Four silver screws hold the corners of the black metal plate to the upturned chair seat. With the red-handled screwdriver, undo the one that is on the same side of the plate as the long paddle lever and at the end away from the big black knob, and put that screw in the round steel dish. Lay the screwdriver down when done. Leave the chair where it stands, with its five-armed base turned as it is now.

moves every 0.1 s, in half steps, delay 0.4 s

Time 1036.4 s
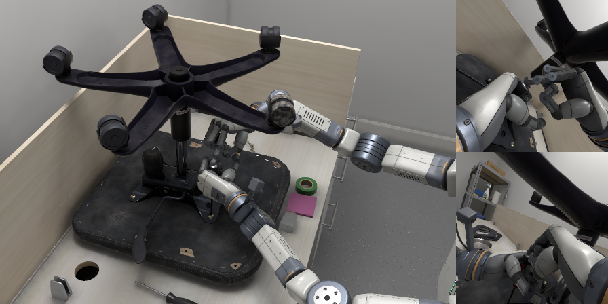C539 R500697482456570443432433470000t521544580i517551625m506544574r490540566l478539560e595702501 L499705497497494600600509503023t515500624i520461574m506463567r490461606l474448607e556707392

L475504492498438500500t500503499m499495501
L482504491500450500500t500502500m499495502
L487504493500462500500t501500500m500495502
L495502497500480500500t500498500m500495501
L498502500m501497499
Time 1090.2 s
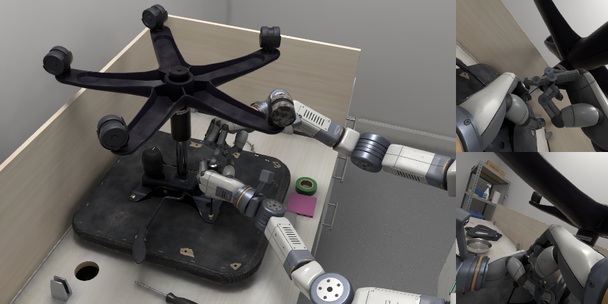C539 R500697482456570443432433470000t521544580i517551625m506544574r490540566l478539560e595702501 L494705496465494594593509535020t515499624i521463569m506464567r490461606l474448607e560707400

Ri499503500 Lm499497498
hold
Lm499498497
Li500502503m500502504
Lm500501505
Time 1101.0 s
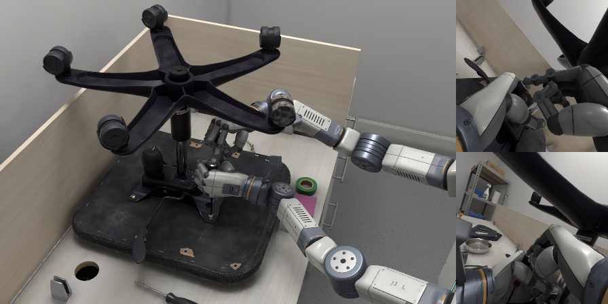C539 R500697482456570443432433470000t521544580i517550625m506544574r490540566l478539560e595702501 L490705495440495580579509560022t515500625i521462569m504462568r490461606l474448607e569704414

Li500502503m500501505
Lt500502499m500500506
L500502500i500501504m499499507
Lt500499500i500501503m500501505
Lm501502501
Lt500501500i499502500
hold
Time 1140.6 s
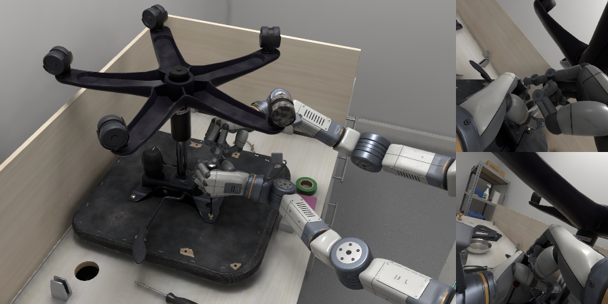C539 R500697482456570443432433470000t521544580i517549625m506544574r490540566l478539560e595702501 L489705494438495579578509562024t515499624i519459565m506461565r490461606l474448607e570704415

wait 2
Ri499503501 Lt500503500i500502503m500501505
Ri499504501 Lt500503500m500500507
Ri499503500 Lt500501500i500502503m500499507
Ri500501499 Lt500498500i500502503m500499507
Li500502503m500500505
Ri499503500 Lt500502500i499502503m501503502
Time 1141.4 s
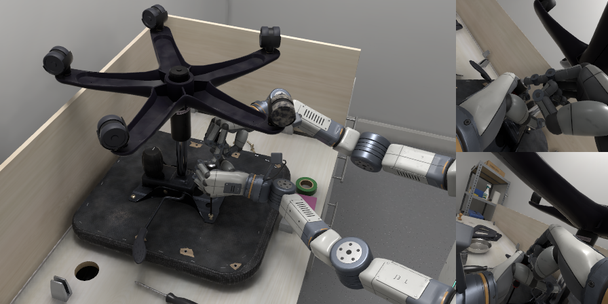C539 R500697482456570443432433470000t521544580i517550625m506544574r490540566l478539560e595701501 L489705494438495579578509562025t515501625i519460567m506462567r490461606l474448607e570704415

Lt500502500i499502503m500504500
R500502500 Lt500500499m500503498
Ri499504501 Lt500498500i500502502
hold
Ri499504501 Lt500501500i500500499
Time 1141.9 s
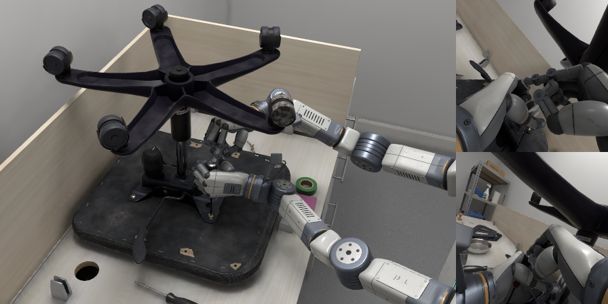C539 R500697482456570443432433470000t521544580i517549625m506544574r490540566l478539560e595701501 L489705494438495579578509562023t515501625i519464572m506462576r490461606l474448607e570704415

Li500499498
L502500500500504500500t500499500i500498497
L507498504500518500500i500498497
L513498507500534500500
Ri499503500 L519498507500554502500e447510413
L527498509500570502500t500501500i500501502e451502408
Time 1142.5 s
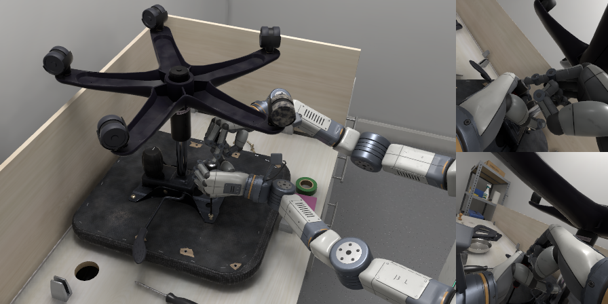C539 R500697482456570443432433470000t521544580i517550625m506544574r490540566l478539560e595701501 L489705494439495579579509561021t515501624i519464572m506464574r490461606l474448607e569704414

L522500503500552500500i500502503e470498439
Ri499504501 L510500500500524500500t500501500
Ri499505501 L503500503t500499500i500502503
Lt500499500
L500500500500500500500t500501500i500501501
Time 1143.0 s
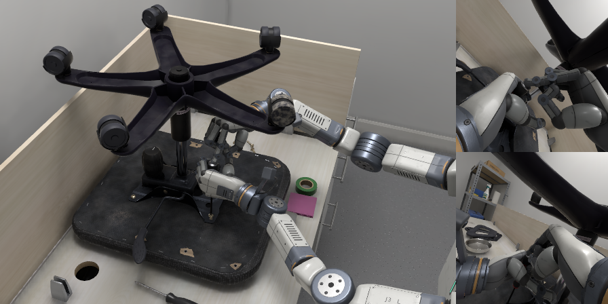C539 R500697482456570443432433470000t521544580i517549625m506544574r490540566l478539560e595701501 L496704497480495598597510521021t515500625i519464572m506464574r490461606l474448607e558707395

Ri499505501 Li500499498
L504500501500510500500t500500499i500499497
L508500500500520500500t500499500i500499497
Ri499506501 L511500498500524500500i499498497
L510500500500526500500t500501500i499498497
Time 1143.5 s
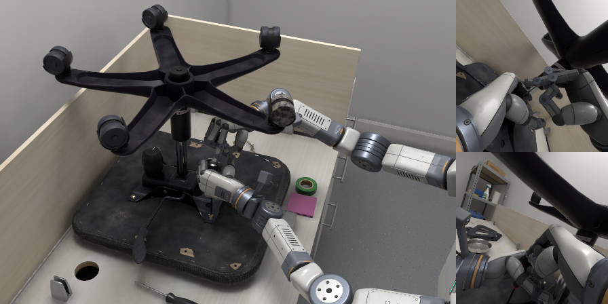C539 R500697482456570443432433470000t521544580i517549625m506544574r490540566l478539560e595701501 L497704497483495598598510517021t515501625i519466574m506464574r490461606l474448607e557707394

L508504500500522498500e503512495
Lt500499500i500501500e501506496
Lt500499500i501502501
L500502500500500500500i501503502
Lt500502500i502503502
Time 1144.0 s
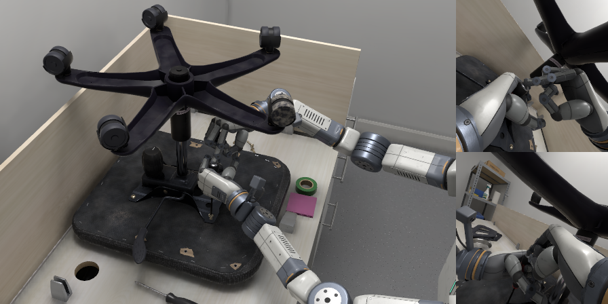C539 R500697482456570443432433470000t521544580i517551625m506544574r490540566l478539560e595701501 L500704497502494600600509498021t515500624i518463571m506464574r490461606l474448607e557708392

R500502500 L500500500t500501500i502499496m499500494
Lt500499500
Lt500499500i501498496m500499495
Ri499503500 Lm500498496
Lm500498496
Lt500501500m500499495
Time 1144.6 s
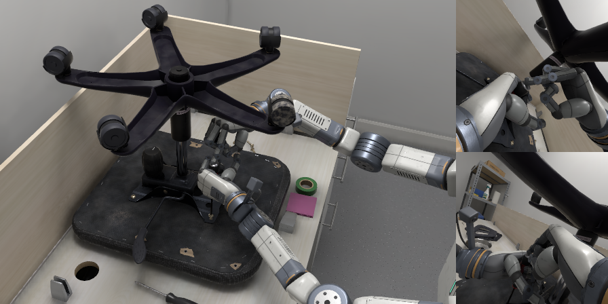C539 R500697482456570443432433470000t521544580i517551625m506544574r490540566l478539560e595702501 L500705497505495600599509495021t515501624i521465570m506464571r490461606l474448607e557709391

Lm500499495
Lt500499500
Lt500499500
hold
Ri499502500
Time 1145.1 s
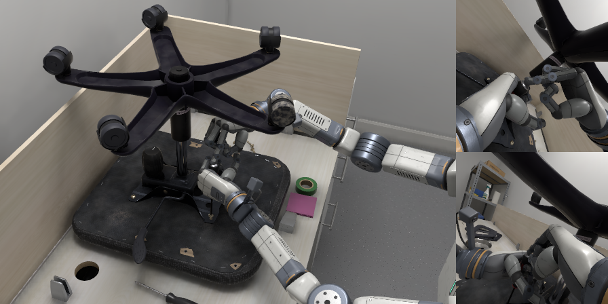C539 R500697482456570443432433470000t521544580i517551625m506544574r490540566l478539560e595702501 L500705497505495600599509495021t515501624i521464569m505464567r490461606l474448607e557709391

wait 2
L496498499500490502500
L492498500500480500500
L487500501500474500500
L485500501500468500500
L478500499500448500500t500501500m500496500
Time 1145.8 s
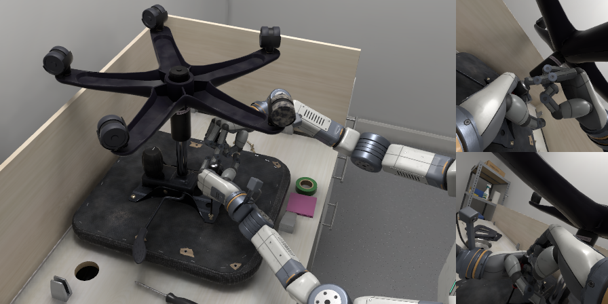C539 R500697482456570443432433470000t521544580i517551625m506544574r490540566l478539560e595702501 L500705497504494600600509496020t515500625i521464569m505464567r490461606l474448607e557709391

L472500495500434500500t500501500m500495501
R500504500 L477502494498438500500m500495502
L481502493498448500500t500499500m500496500
R499502498 L485500494500462500500t500499500m500497498
L495500497500480500500t500501500m500499495
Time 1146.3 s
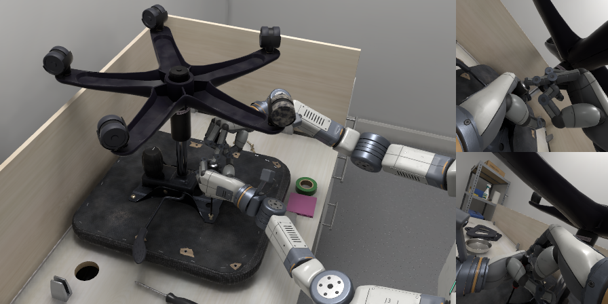C539 R500697482456570443432433470000t521544580i517551625m506544574r490540566l478539560e595702501 L493704496463494593592509537022t515500625i521464568m505463568r490461606l474448607e560706401

hold
Ri499503500 Lt500500499m500499495
Lt500499500i501500499m500500494
Li500502503m500502503
Lm500501504
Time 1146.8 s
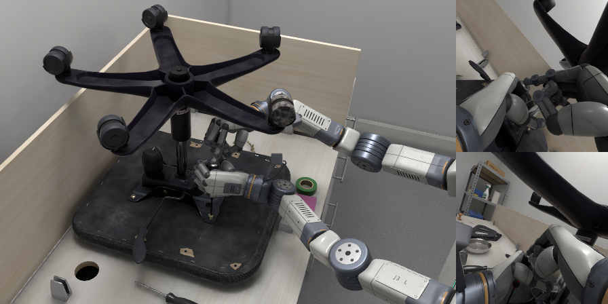C539 R500697482456570443432433470000t521544580i517549625m506544574r490540566l478539560e595702501 L489705494438495579578509562023t515501625i521464568m505461568r490461606l474448607e569704415

Ri499504501 Lt500501500i499501504m500499507
Ri499505501 Lt500500499i499501504m500499508
Lt500499500m500501504
Lt500499500m500503500
R500502498 Lt500501500i499500500
hold
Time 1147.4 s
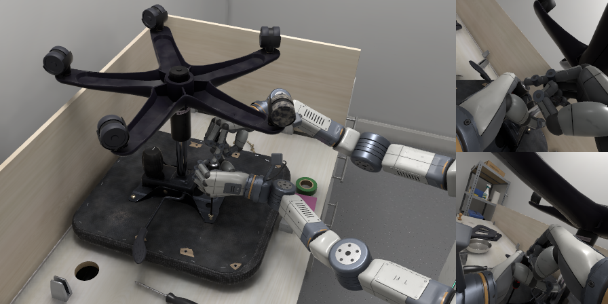C539 R500697482456570443432433470000t521544580i517549625m506544574r490540566l478539560e595702501 L489705494439495579578509562021t515500625i521466571m505462572r490461606l474448607e569704415

Lt500501500
Lt500499500
Ri499505501 Lt500499500
hold
Li500499500
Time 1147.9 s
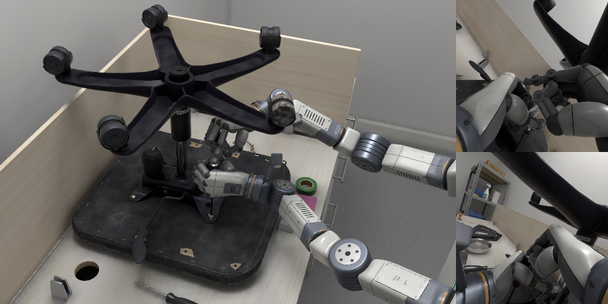C539 R500697482456570443432433470000t521544580i517550625m506544574r490540566l478539560e595702501 L489705494439495579578509561019t515500624i520466574m505465574r490461606l474448607e569704415

L501500502500508500500
L509500506500526500500
R499502498 L515500508500542500500
L521498507502560500500
L527498507502568500500e459502416
L522502501500554500500e473496442
L515502499498536500500
L510500500498526500500
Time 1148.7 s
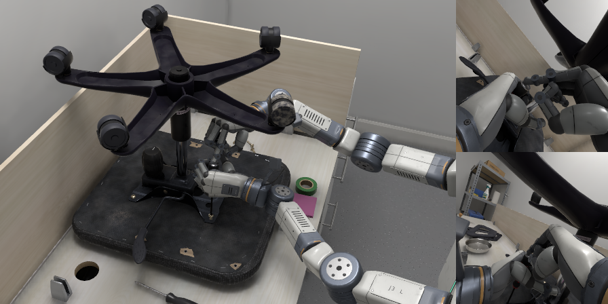C539 R500697482456570443432433470000t521544580i517551625m506544574r490540566l478539560e595702501 L492705496453495588588509547019t515500624i520466574m505465574r490461606l474448607e563707406

L511498498500524502500
Ri499503500 L509502498500522500500e503516495
hold
hold
hold
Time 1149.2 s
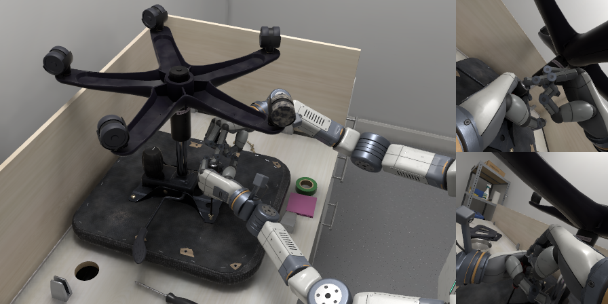C539 R500697482456570443432433470000t521544580i517551625m506544574r490540566l478539560e595702501 L499704497497495600600509503019t515500624i520466574m505465574r490461606l474448607e557708392

Li500499497m500499496
Ri499502500 Li500499496m500500494
Li500499496m500500494
Li500498497m500499495
Li500498497m500498497
Lm500497497
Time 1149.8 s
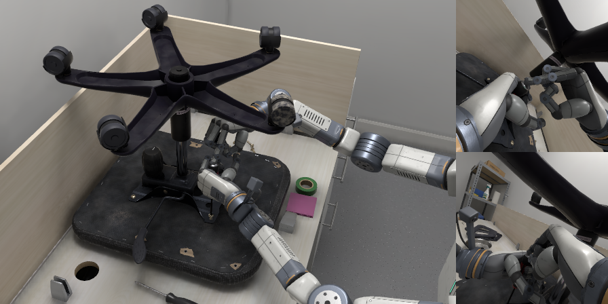C539 R500697482456570443432433470000t521544580i517551625m506544574r490540566l478539560e595702501 L500705497505495600600509496019t515500624i520465573m505464574r490461606l474448607e557709391

L498502500i500498498m500497498
Li501498498m500497498
Li501497498m500497498
Lt500501500m500497498
Ri500502500 Li500498498
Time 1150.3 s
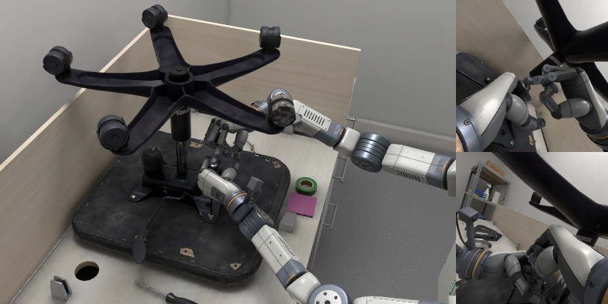C539 R500697482456570443432433470000t521544580i517551625m506544574r490540566l478539560e595702501 L500704497505495600599509496022t515500624i520462567m505462566r490461606l474448607e557709392

Lt500500501i500498497m500497498
Lt500499500
L498498500502490500500
L494498501502480500500
L490500500500474500500
L487500501500468500500
L478498499500450500500
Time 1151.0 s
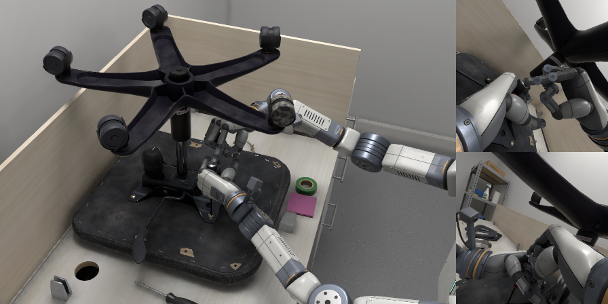C539 R500697482456570443432433470000t521544580i517550625m506544574r490540566l478539560e595702501 L500705497502494600600509499024t515500624i521460565m506461565r490461606l474448607e557709392

Ri499503500 L472500497500434500500
L475500494500438500500
L481500493500448500500
L485500492500462500500
L495500497500482500500
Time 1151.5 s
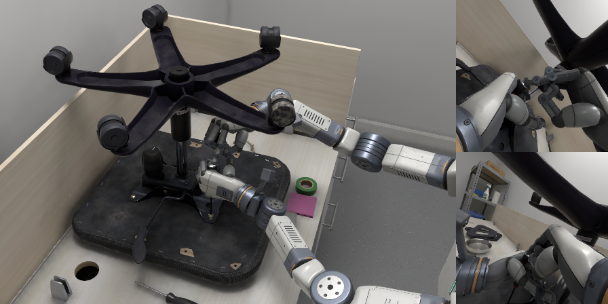C539 R500697482456570443432433470000t521544580i517550625m506544574r490540566l478539560e595702501 L493705496463494593592509538024t515500624i520460565m506461565r490461606l474448607e561707401

L498500500500494500500
hold
hold
Ri499504501
Li500502503m500501505
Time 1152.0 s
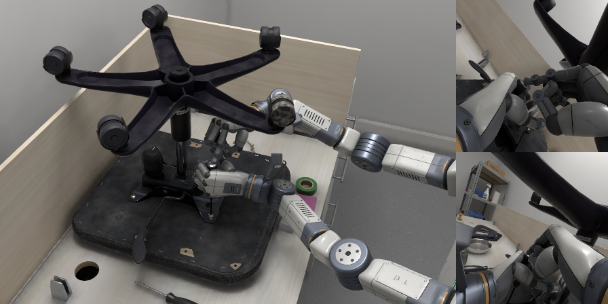C539 R500697482456570443432433470000t521544580i517550625m506544574r490540566l478539560e595702501 L489704494438495579578509562024t515500624i520460565m506461565r490461606l474448607e570704415

Lm500500507
Ri499503500 Li500501504m500499507
Lt500502500i500501504m500499507
Li500502503m500502503
Lt500500501m500504501
Lt500499500i500503502m500504499
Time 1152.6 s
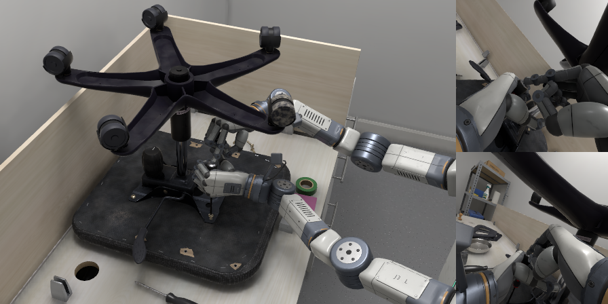C539 R500697482456570443432433470000t521544580i517551625m506544574r490540566l478539560e595702501 L489704494438494579578509562023t515500624i520461568m506461570r490461606l474448607e570704416

hold
Li499502502
Lt500502500i499502503
hold
Lt500499500i499502502
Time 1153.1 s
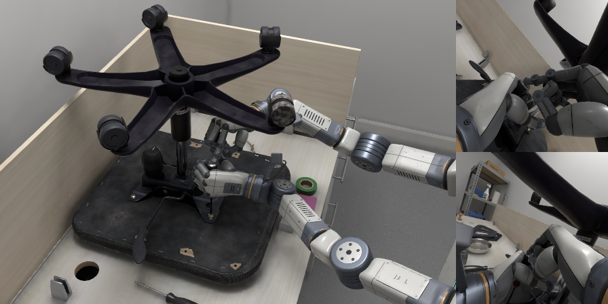C539 R500697482456570443432433470000t521544580i517550625m506544574r490540566l478539560e595702501 L489704494438495579578509562019t515500624i520465573m506465574r490461606l474448607e570704416

Lt500498500i499501500
L503500503500508500500i500500498
L509500504500526500500t500501500i501499497e458512444
Ri499504501 L513500505500542500500t500501500i502498498e446510419
L521500507500560500500i502498498
Ri499504501 L529500509500568500500t500499500i501498499
Ri499503500 L524500504500556500500i500499500
L516500500500538500500i499500502
